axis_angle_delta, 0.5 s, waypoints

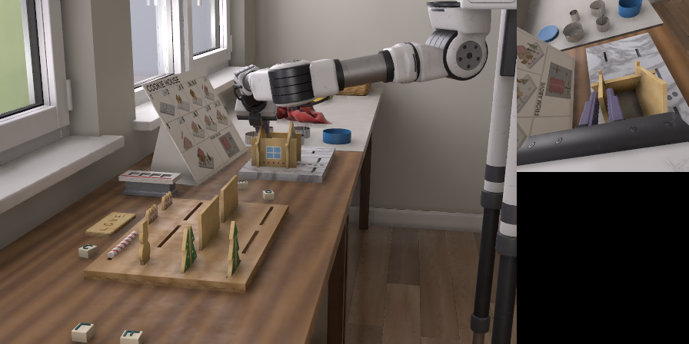R 736 -338 120, -1 -71 -70, -100 0 1, 16. Base. Camera 327 1552 511, 21 -94 -26, -98 -22 0

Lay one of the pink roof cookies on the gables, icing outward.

position: 0.1 1.0 2.2
base: 0.0 0.0 0.0
